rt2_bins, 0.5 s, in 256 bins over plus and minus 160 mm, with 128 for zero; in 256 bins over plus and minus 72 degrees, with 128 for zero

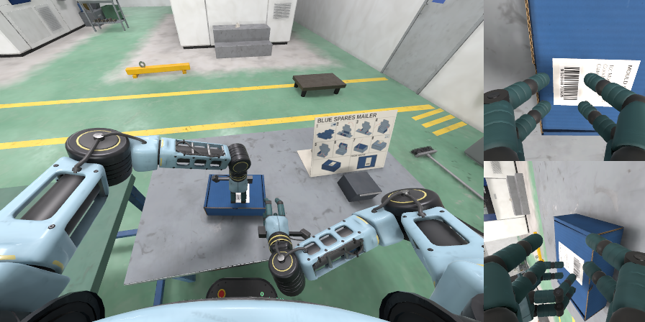R 363 -102 164, 87 -1 -50, -50 1 -87, 45, tips 19 -31 131, 19 31 131, -19 30 131, -19 -30 131. L 442 12 121, 0 0 -100, 100 -1 0, 36, tips 19 29 130, 19 -24 131, -19 -24 131, -19 24 130. Base. Head 0 50. Camera 132 -1 702, 64 0 -77, 0 -100 0

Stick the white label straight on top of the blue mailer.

0 128 128 128 128 128 128 152 128 128 128 128 128 128 128 128 128 128 128 128 123 208 155 128 128 128 146 128 126 129 128 130 129 128 130 128 128 126 128 128 128 128 128 128
